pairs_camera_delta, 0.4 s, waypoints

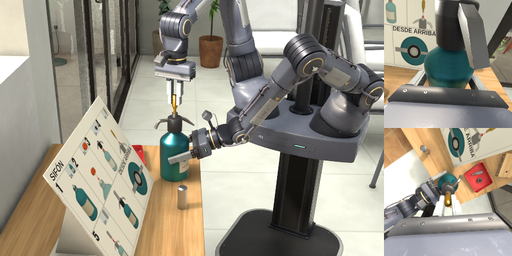R -51 -83 1366, -3 90 43, -93 -18 33, 16. L -61 77 1443, -94 32 12, -3 -43 90, 89. Base. Camera 773, 3 -90 -43

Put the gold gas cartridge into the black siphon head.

R: position x=+2 y=-2 z=+2 rotation rx=-0.3 ry=-0.1 rz=+0.0 grip=-9 | L: position x=+1 y=+3 z=+2 rotation rx=+0.1 ry=+0.3 rz=-0.3 grip=-11 | base forward=+0 left=+0 turn_left=+0.0
